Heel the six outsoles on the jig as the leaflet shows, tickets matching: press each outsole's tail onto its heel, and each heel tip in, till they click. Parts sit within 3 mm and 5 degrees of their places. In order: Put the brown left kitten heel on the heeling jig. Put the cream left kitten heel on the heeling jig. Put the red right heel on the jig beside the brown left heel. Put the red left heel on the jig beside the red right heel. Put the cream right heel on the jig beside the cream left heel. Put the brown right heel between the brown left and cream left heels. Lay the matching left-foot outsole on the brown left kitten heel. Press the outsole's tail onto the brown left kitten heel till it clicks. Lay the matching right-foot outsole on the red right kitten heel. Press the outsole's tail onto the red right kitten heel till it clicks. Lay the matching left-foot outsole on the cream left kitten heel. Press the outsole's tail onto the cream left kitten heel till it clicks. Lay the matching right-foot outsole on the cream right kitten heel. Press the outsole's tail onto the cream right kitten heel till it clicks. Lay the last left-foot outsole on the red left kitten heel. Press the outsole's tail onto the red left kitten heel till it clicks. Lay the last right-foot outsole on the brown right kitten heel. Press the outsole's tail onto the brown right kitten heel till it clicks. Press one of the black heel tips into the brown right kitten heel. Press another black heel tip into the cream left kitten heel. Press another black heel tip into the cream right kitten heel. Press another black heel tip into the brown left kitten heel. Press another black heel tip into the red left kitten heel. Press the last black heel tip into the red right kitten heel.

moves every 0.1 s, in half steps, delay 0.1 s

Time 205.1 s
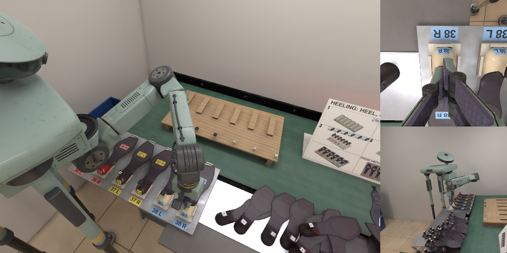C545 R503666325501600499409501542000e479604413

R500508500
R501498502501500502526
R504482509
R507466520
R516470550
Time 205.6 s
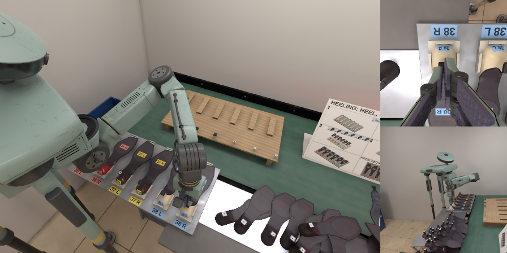C545 R504663327500600500409500542005e478604413

R529484580
R535494596
R535498598500498500500e442518549
R535498596
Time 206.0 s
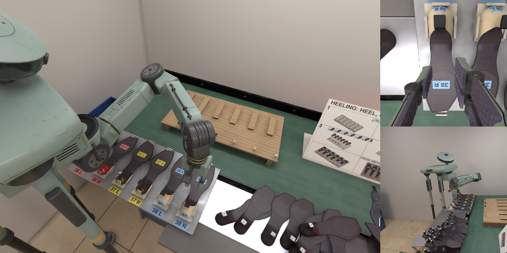C545 R510660344500600499409500542032e469606422

R535498596
R535500598
R535502598
R535502598502498499500e464508520
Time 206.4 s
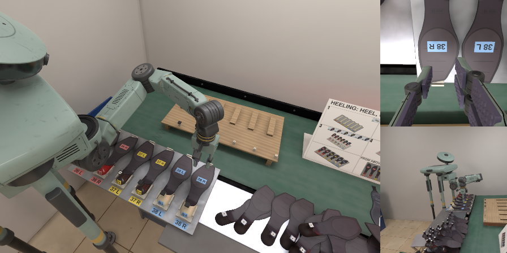C545 R518660366500600499409500542032e458611431

R535500596
R536500598
R535502596
R535504598e483508508
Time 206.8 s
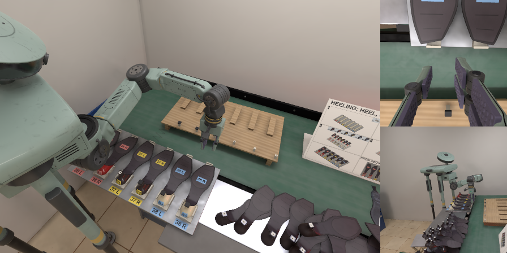C545 R526660387500600499409500541032e451614435

R533506595500498500500e488504505
R534510593
R535516590502498499500
R526526567
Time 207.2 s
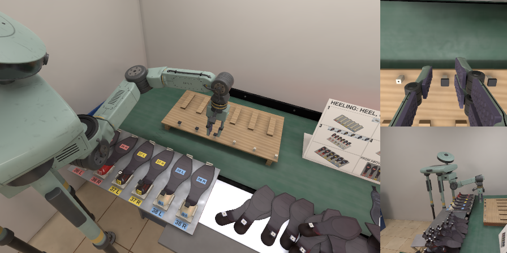C545 R532661406500600499408500540032e449617436

R518530544
R508518519
R503506505
hold
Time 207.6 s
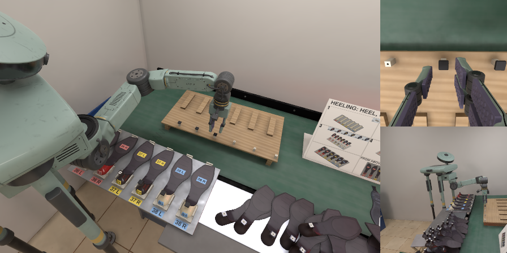C545 R536666417500600499408500540032e449620437

R501500498
hold
hold
R500516500
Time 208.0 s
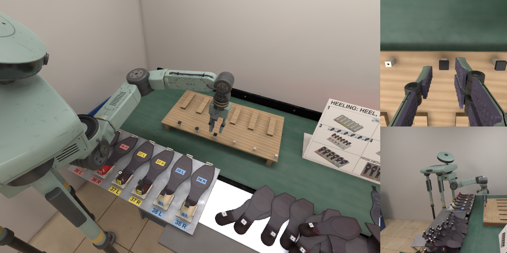C545 R536666416500600500408500540032e449620437

R501530502
R501532502e499510502
R500528500
R498520499
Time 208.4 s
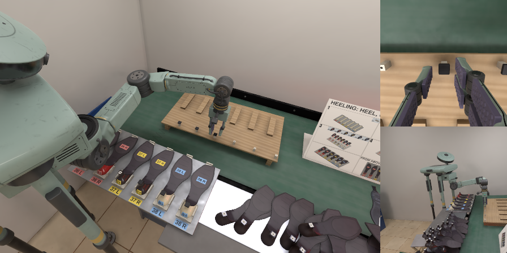C545 R536672417500600500408500540032e449622437

R500512500500498500476
R500506500
R500504500500500500500
hold
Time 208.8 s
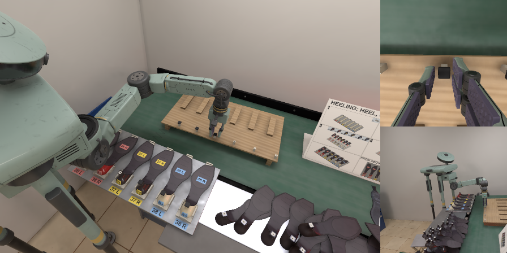C545 R536674417500600500408500539021e449624438

R500500500
hold
hold
R498472499
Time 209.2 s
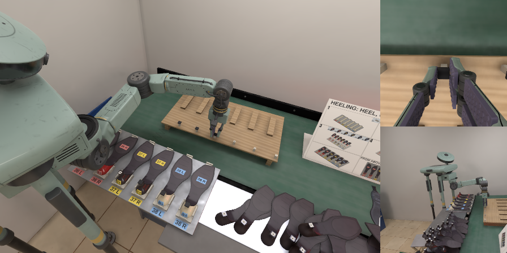C545 R536675417500600500408500539016e449624438

R490444499
R462434496e470464505
R432442493e441464512
R409456493500502500500e422474515
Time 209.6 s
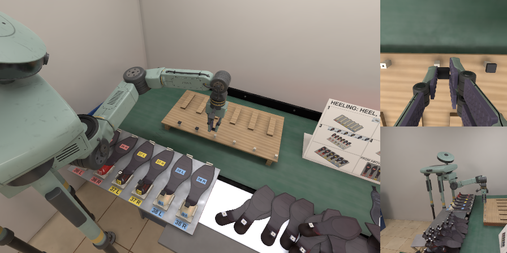C545 R530663416501600500408500539016e446619438

R399474490e406466511
R393488489e397466506
R391494490497502503500e400488505
R391500490e402504502
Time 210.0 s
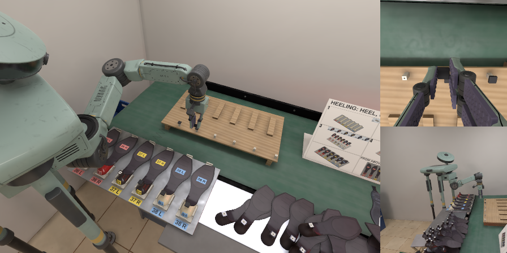C545 R511658414501600501408501540016e425612440

R393502491499502502500
R391500488499502502500
R389500490e388496477
R393502491e383480464
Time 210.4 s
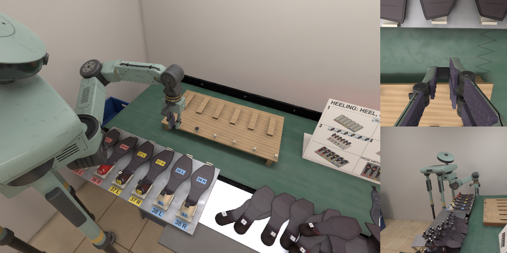C545 R484658412501600501409501541016e402614440

R395502489499502502500e391494459
R416504491e412514467
R436506494
R466504497
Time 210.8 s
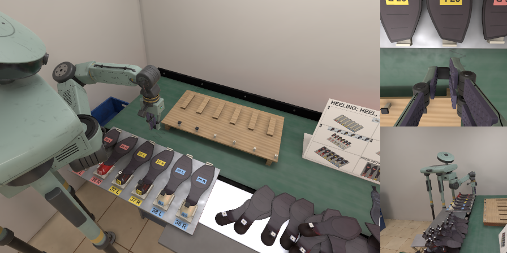C545 R464658410501600501409500542016e379613432

hold
hold
hold
B499500500
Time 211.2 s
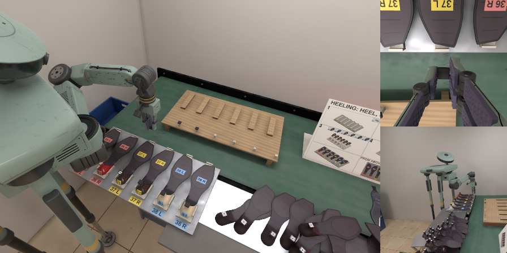C545 R461659410500600500409500542016e375615430

B493498500
B482494500
B469490500
B458486500
